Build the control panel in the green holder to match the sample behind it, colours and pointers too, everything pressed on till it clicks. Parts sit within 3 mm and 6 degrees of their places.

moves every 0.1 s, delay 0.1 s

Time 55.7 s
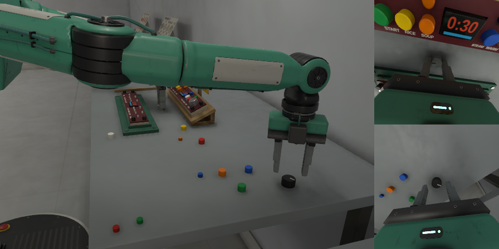C522 R559588396500600500597500475048e467522377 L476595522500600499529499404028e414538592

L499483500500505499500
L499479499500511500500
L498478498500516501500
L497478495500518500500
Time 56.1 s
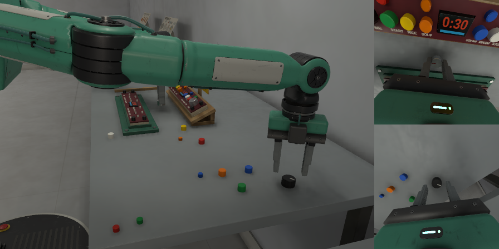C522 R559588396500600500597500475048e467522377 L476590522500600499521499402028e415535593

L496479492500518500500
L494481490501518500500e508488494
L494483487500519500500e508488494
L493488484500519500500
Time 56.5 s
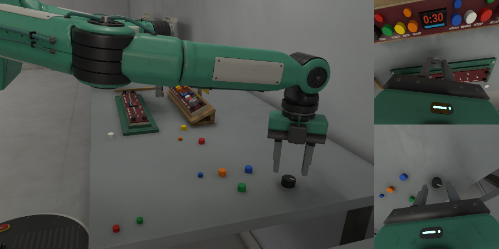C522 R559588396500600500597500475048e467522377 L475581519500600500494500400028e417530592

L492491482500519500500
L491494481500518500500
L491496481500518500500
L491498480500519500500
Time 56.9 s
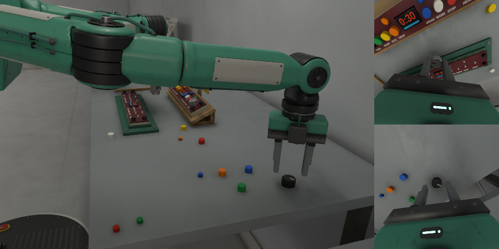C522 R559588396500600500597500475048e467522377 L472577511500600500467500406028e420527589

L491499480500518500500
L491499480500518500500
L491499481500519500500
L492499481500519500500
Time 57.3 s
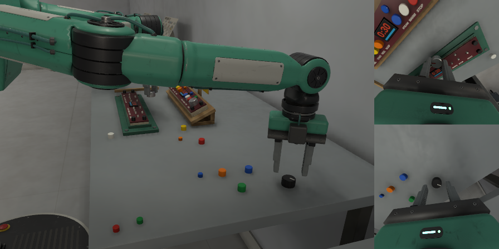C522 R559588396500600500597500475048e467522377 L469577503500600500442500418028e424527584

L492499480500518500500e507497488
L491499480500518500500e508496486
L491499480500519500500
L491500480499519500500
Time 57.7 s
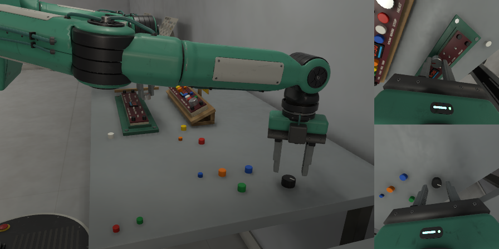C522 R559588396500600500597500475048e467522377 L466577494500600500422500438028e427526578

L492500480499518500500
L492500481500518500500
L492500482500517499500
L493500486500513499500
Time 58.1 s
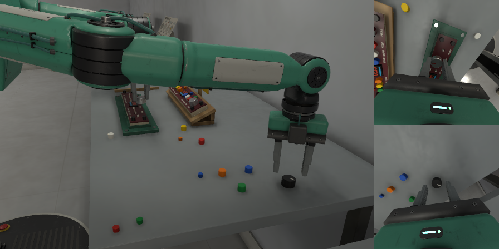C522 R559588396500600500597500475048e467522377 L463577485500600500408500462028e430526572

L495501490500509500500
L497500495499505500500
hold
L499499501500500500500
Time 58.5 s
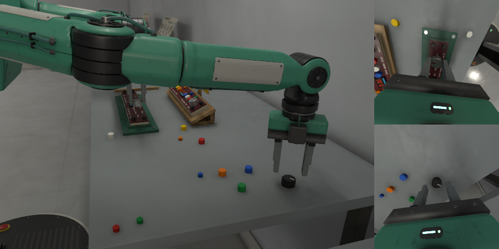C522 R559588396500600500597500475048e467522377 L461578480500600499403500476028e431526569

hold
R498500500 L498500501
R498504500 L498507501500501500500
R498509500500500500494 L498515501500502500500
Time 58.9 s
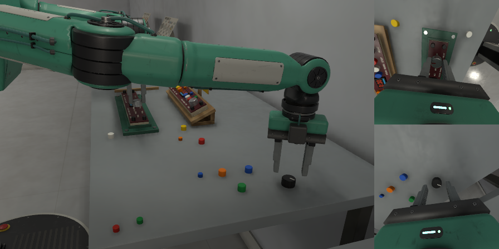C522 R559588396501600500597500475048e467522377 L461578480500600499403500476028e431526569

R498511501 L498518500
R498509501500500500490 L499517500
R498504501 L499516501
R498501500 L499515501
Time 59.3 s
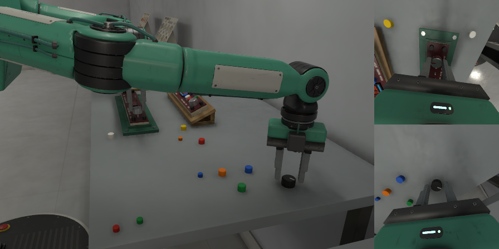C522 R559593396500600500597500475038e467524378 L461585480500600500403500478028e430530568

L499509501
hold
hold
R499499501500500500479
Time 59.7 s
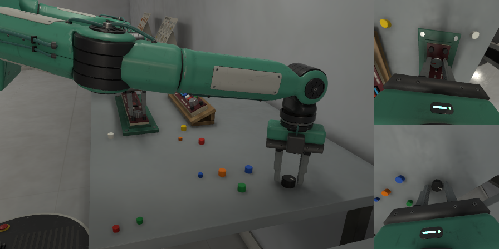C522 R558593396500600500597500475038e467525378 L461587480500600499403500478028e430531568

hold
hold
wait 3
L499503501
L499500501500500500515
